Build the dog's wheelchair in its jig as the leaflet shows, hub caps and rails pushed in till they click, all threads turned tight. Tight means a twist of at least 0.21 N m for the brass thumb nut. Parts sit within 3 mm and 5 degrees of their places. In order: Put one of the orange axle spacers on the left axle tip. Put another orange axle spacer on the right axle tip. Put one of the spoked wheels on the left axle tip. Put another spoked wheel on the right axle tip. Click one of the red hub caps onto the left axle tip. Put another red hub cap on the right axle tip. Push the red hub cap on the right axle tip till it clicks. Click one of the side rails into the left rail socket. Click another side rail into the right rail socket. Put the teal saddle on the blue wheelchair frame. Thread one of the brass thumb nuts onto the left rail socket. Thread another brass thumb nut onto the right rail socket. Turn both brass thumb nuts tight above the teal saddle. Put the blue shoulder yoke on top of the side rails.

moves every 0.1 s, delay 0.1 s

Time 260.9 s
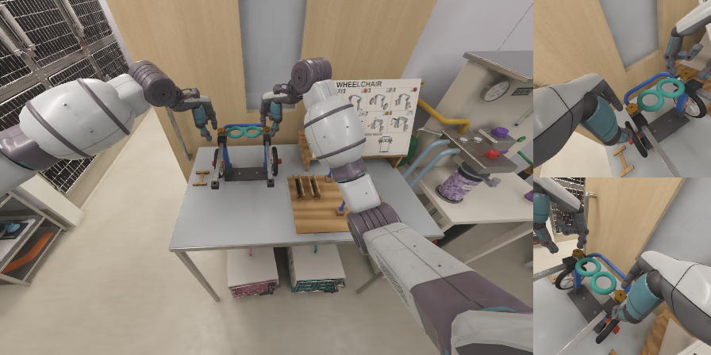C547 R497600408481598494453496588028t521525653i522591655m509554593e568618313 L444601402520598501489503401028t521476653i522408655m508446593e354568292 E497547

hold
hold
hold
R498502500501498499500t500504500i500495500 L501501501500496500500t500496500i501506500
R496503500503495499500t500505500i501494500 L503501501500491500500t500495500
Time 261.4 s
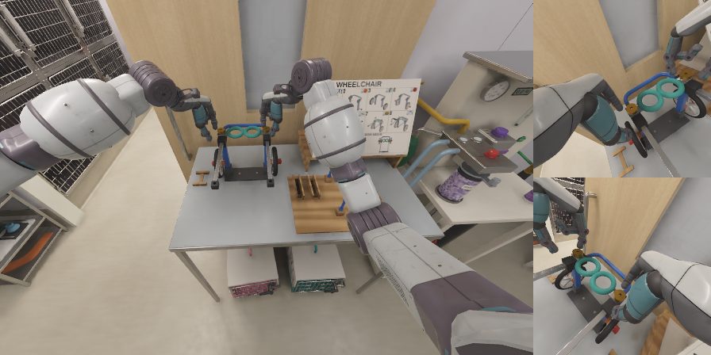C547 R497600409481598494453496588028t521525653i522591655m509554593e568618313 L444601402520598501489503401028t521476653i522408655m508446593e353568292 E497547

R495503499504494499500t500505500 L507501501501485501500t500495500e506500507
R496502499503495499500i500496499m500500499 L509501501501479501500t500496499i500505499e510501511
Rt501506499i501493499m500500497 L512500502501473501500t500498500i500501500e517504518
Rt501501500i500501500m499500500 L513502503501470501500e523507523
Rm500500501 L512502503501472502500
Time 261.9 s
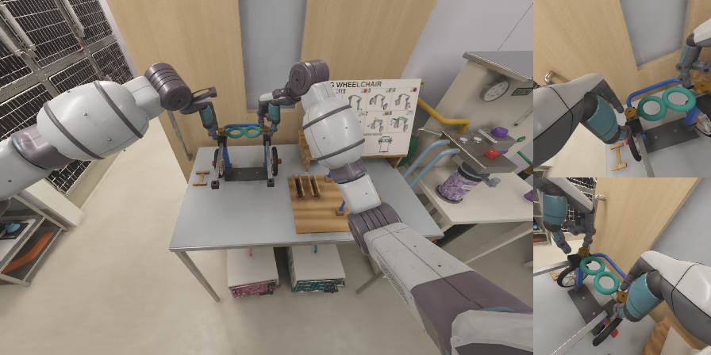C547 R495601409484599497446494584018t521530653i523583654m509554592e568618313 L447602404519598508519504402018t521469653i523416655m508446593e358569297 E497547

Rm500500502 L510501503501476502500
L508501502501482502500
L505501501501488501500
L503501501t501501500
L500501501500498501500
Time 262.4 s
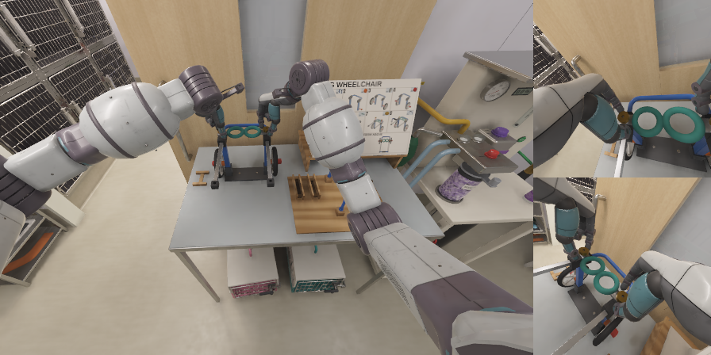C547 R495601408484599497446494584019t522531653i523586655m509554593e568618313 L451602405513598516554506416019t521469653i523414655m508446593e368572306 E497547

Rt500499501
Rt500499501 Lt501501500
Rt499499501
R500502501t499499500
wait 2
Rt499501500i500499500 Lt501500500i500503500
Rt499506500i500496500 Lt500496500i500506500
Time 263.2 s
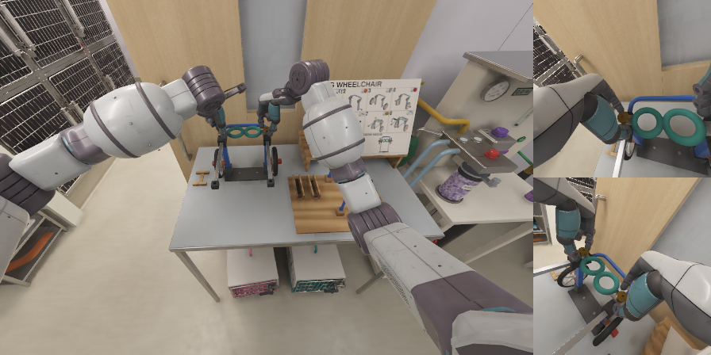C547 R496601408484599497446494584019t522530653i523586655m509554593e568618313 L451602405512598516556507417019t521470653i523415655m508446593e369572306 E497547

Rt500509500i501492500 Lt500492500i501509500
Rt500511500i501490500 Lt500490500i501504499
Rt500508500i501489500 Lt500489500i500502499
Rt501509497i501493498m500500499 Lt500498499i501510498
Rt502520493i503483493m500500496 Lt501490496i503521494m500500497
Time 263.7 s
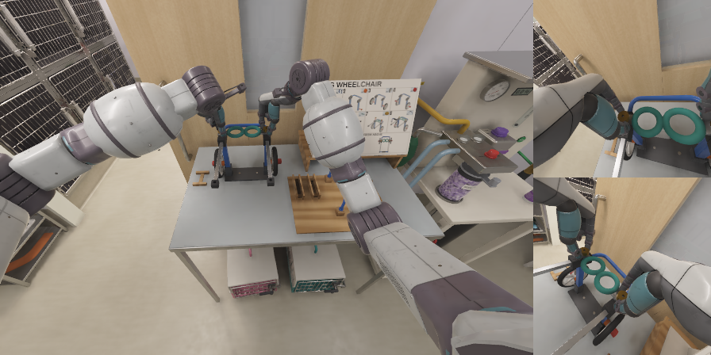C547 R496601408484599497446494584010t521536655i523579656m509554593e568618313 L451602405512598516556507417009t521460654i523417655m508446593e369572306 E497547

Rt504531488i505473488 Lt502480492i505532489m500501496
Ri504475490m500500496 L501500500500501500500t503474490i506533487m500500496
R500502501501506501500t503531489i504474490m500500496 L502500500500507500500i506532488m500500496
R500502500501514501500m500500496 L502499500500515500500m500500496
R500501500501519501500m500500496e504506494 L501500500500519500500i502533487m500500496e485494488
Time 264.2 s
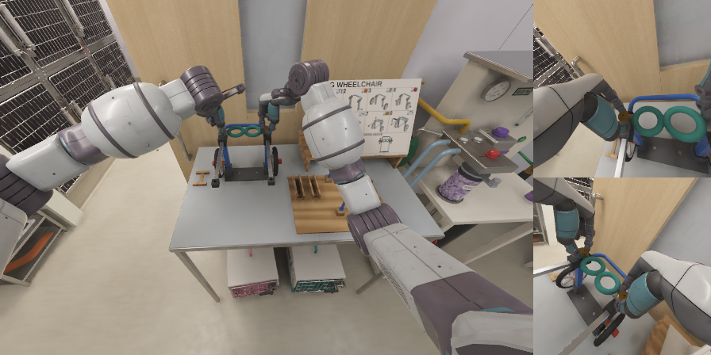C547 R496601408483599498451493587006t521538653i524576654m509554587e568619313 L451602405512598515551507414006t523460652i531420656m508446587e368572305 E497547

R500502500500521501500m500500496e509502496 L501500500500521500500m500500496
R502502500500521501500 L503500501500522500500t503476491i491533486m500500496
R503502501500521501500m500500496 L500499501500521500500t508476491i487526488m500500496
R503502501500521500500 L498500501500521500500
R503502501500521500500e497501500 L492500501500521501500t504477492i502528488m500499498
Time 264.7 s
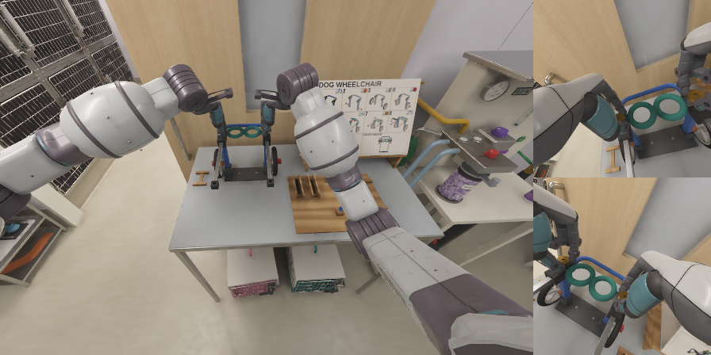C547 R494601408481598505488493599006t524538653i524575654m509555581e566622310 L453602405516598509513507401003t522459652i524425654m509446580e361569300 E497547

R503502501500521500500m500501498e506495503 L491500501500520500500
R503502501500521500500 L492501501500519500500
R503502501500521500500e495497504 L493500502500519500500
R502502500500520500500e501492507 L494500501500520501500
R503502501500514499500e507491507 L494500501500514500500
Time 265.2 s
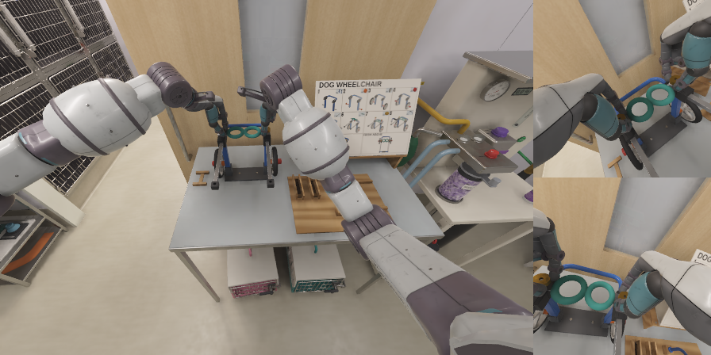C547 R495601408482598510521493598006t522539653i524575654m509555579e565620312 L453602405517598503481507402004t529459652i527425655m509445579e358568297 E497547

R503502501500507499500 L495500501500506500500t494477491m500499499
hold
hold
hold
R500500500500500500500 L500500500500500500500
Lt491477491
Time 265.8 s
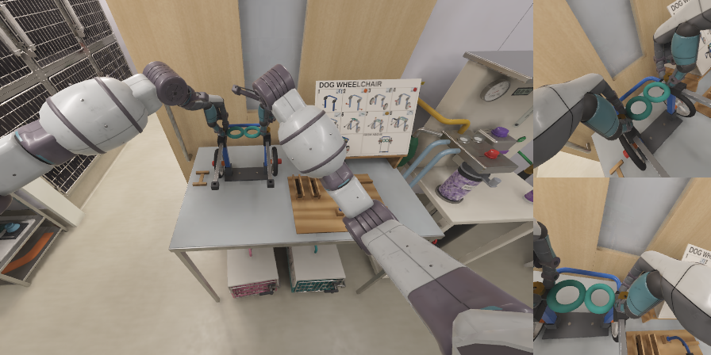C547 R495601408483598512529493595006t521539653i524575654m509555579e566618314 L453602405518598502472507404004t530459652i527425655m508444579e358568297 E497547

L499500500
hold
R500500500500500500500 L500500500500500500500
hold
Rt506529489
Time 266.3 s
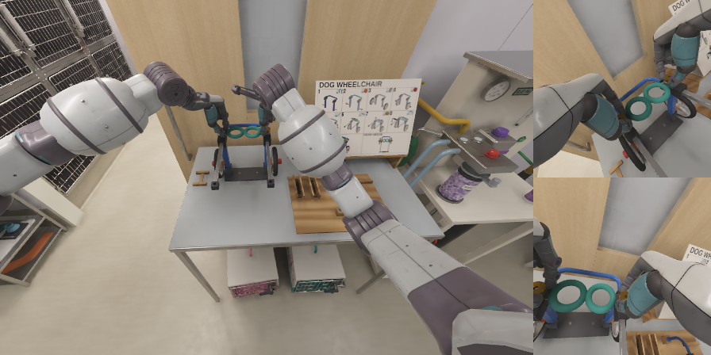C547 R494601408483598511528494596005t519540652i524575654m509555579e566618314 L453602405518598503474508404004t529459652i526426655m508444579e358568297 E497547

hold
hold
R500500500 L500500500500500500500
Rt507528490 Lt491477491i503528488
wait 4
Rt504516495i502486495 Lt495487496i503516495
Rt500501500i500499500 Lt499499500i500502500
Rt500499500i500501500 Lt500501500i500499500
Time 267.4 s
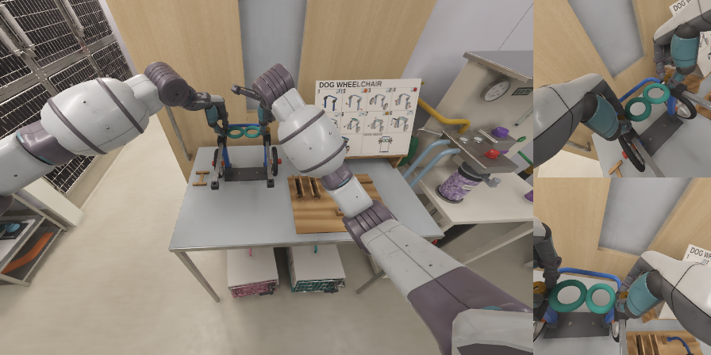C547 R494601408483598511528494596006t520540652i524576654m509555579e566618314 L453602405518598503474508404005t527460652i524425655m509444578e358568297 E497547

hold
Rt500500499i500500499 Lt499500499i500500499
Rt500499500 Lt499501500i500500499
Rt500496500i499504500 Lt498504500i499496500
Rt501491501i499509501m500499506 Lt496509500i499491500m500502504
Rt501491501i498510501m500500507 Lt494510500i499490500m500501504
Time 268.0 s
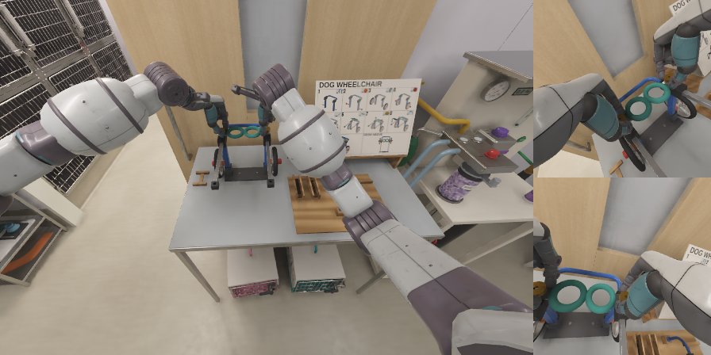C547 R494601408483598511528494596012t520536653i523580654m509555579e566618314 L453602405518598503474508404011t527464652i523421654m509444579e358568297 E497547

Rt501495500i499506500m500501509 Lt495505500i499494500m500500507
Ri500501500m500500507 Lt497500501m500500508
Rt501500500i500498500m500499506 Li500501501m500500508
Rt500501500m500499504 Lm500500503
Li500501500m500500503
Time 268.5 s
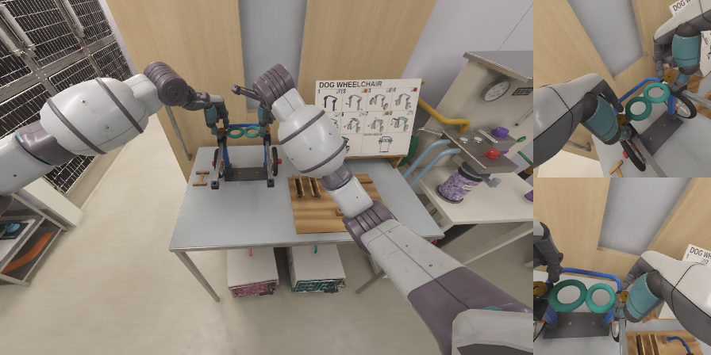C547 R494601408483598512529494596021t521529653i522586655m509554591e566618314 L453602405518598503474508404020t522470653i522413655m509445590e358568297 E497547

Rt500501500
hold
Lm500500502
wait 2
Lt500501500
Rt501500500
R501499500500501499500 L501500500499502500500
Rt501501501
R500500500501501500500 L501499500
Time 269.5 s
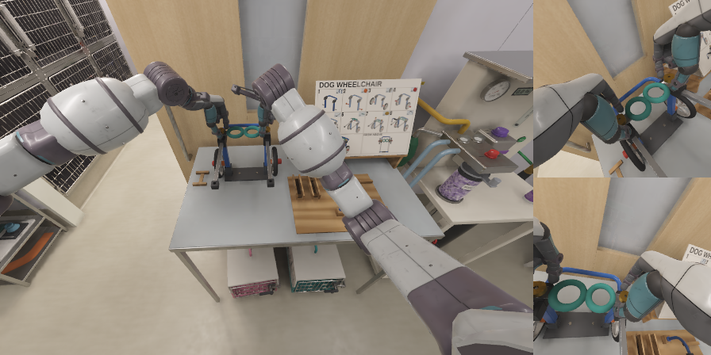C547 R494601408484598512529493595020t522530653i522586655m509554592e566617314 L453602405518598502472507404020t521470653i522414655m509446593e358568297 E497547

hold
R500500499
Rt500499499 L500500500i500501500
R500500500500499500500 L499500500
R503501501500496500500 L496500500500497500500
